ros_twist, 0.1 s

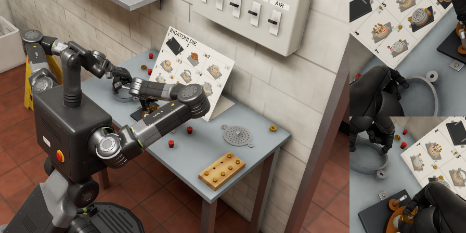R 416 42 64, 2 2 -100, 87 50 3, 4, tips 16 32 124, 16 58 126, 7 45 64, -10 43 56, -22 42 51. L 432 234 46, 3 -1 -100, -97 25 -3, 40, tips 15 -9 125, 16 -84 126, 7 -44 74, -10 -40 66, -21 -39 59. Base. Camera -430 -1054 1245, 51 54 -67, 73 -68 0

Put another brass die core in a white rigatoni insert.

right_twist: {linear: {x: -0.006, y: -0.003, z: -0.026}, angular: {x: 0.00, y: 0.00, z: 0.00}}
right_gripper: {position: 0.000}
right_thumb: {thumb_x: 0.000, thumb_y: 0.000, thumb_z: 0.000}
right_index: {index_x: 0.000, index_y: 0.000, index_z: 0.000}
right_middle: {middle_x: 0.000, middle_y: 0.000, middle_z: 0.000}
right_ring: {ring_x: 0.000, ring_y: 0.000, ring_z: 0.000}
right_little: {little_x: 0.000, little_y: 0.000, little_z: 0.000}
left_twist: {linear: {x: 0.000, y: 0.000, z: 0.000}, angular: {x: 0.00, y: 0.00, z: 0.00}}
left_gripper: {position: 0.040}
left_thumb: {thumb_x: 0.000, thumb_y: 0.000, thumb_z: 0.000}
left_index: {index_x: 0.000, index_y: 0.000, index_z: 0.000}
left_middle: {middle_x: 0.000, middle_y: 0.000, middle_z: 0.000}
left_ring: {ring_x: 0.000, ring_y: 0.000, ring_z: 0.000}
left_little: {little_x: 0.000, little_y: 0.000, little_z: 0.000}
cmd_vel: {linear: {x: 0.000, y: 0.000}, angular: {z: 0.00}}
